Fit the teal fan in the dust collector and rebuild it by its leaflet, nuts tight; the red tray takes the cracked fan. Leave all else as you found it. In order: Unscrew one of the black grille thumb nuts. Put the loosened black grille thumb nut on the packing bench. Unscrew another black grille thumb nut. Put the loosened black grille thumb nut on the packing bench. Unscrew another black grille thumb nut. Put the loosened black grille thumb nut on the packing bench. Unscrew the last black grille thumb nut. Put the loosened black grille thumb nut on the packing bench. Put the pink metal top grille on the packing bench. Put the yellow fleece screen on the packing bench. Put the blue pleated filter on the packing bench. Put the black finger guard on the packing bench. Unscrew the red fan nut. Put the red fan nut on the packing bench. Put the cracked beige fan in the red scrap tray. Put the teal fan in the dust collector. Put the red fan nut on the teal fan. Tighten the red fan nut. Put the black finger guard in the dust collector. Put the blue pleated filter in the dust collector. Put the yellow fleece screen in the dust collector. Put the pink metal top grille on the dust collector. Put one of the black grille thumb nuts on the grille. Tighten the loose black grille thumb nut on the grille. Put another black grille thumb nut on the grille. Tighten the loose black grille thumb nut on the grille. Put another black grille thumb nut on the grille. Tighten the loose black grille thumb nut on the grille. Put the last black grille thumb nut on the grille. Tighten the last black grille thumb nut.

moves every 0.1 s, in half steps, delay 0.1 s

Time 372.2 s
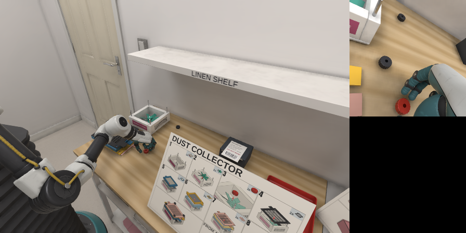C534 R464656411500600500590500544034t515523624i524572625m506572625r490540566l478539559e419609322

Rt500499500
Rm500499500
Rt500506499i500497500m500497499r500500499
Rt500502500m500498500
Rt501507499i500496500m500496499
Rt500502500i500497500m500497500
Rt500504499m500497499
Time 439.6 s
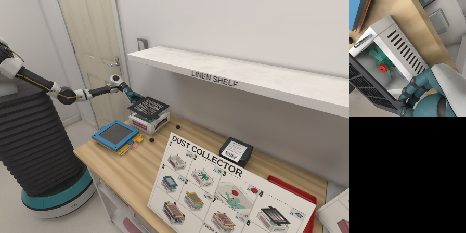C534 R448630501591486462508598484000t515540623i523555625m506553624r490543556l478542551e337617488

hold
hold
hold
R499498502
R499502502
R499504502501502498500
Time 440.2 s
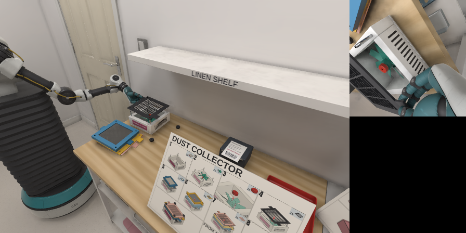C534 R448630501591486462508598484000t515540623i523555625m506553624r490543556l478542551e337617488

R497506501
R497508501503500503500
R496508500508500507500
R496502500506500507500
hold
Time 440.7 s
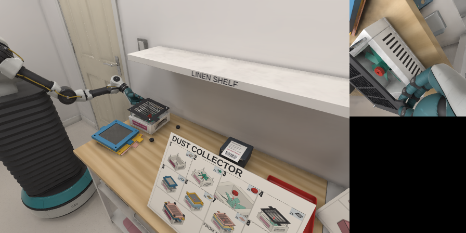C534 R448633501591490461506599487000t515540623i523555625m506553624r490543556l478542551e338616488

hold
R498496499493500495500
R498500499491500490500
R497508501492500493500
R497512501
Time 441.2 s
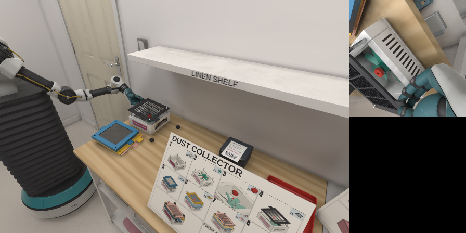C534 R448633501591487461507599484000t515540623i523555625m506553624r490543556l478542551e337616488

R497506501
hold
hold
hold
R497504501
R497514501
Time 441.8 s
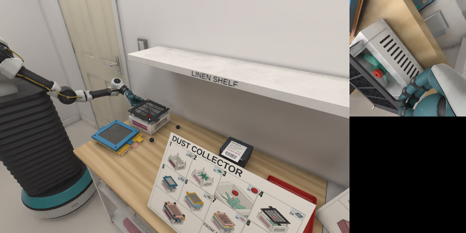C534 R448636502591486461508598483000t515540623i523555625m506553624r490543556l478542551e337616488

R496520499
R496520499
R496518499504500501500
R497514501510500508500t498517493i499493498m500498500
R496508499518500515500
